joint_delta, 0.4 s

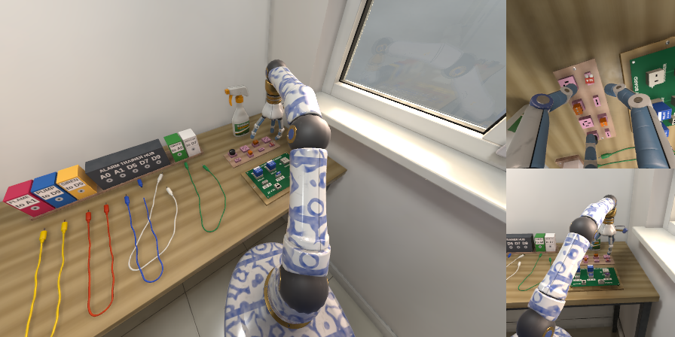R joints 23 42 23 50 -15 92 -156, 611 -124 951, -2 0 -100, -87 49 2, 86, tips 0 -32 151, 29 16 151, -76 44 144. Torso joints 373. Camera 17 129 1398, 66 -19 -73, -27 -96 0

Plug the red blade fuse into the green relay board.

R468492422500554494906490t500510495i494497497m500500500
